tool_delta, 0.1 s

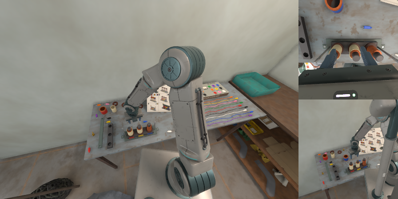R -106 648 365, -3 99 11, 95 0 31, 63. Base. Head 6 49. Camera 810, 0 75 66, 100 0 0

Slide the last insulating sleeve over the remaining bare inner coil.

R546470516501501486500 B500500500 E501500
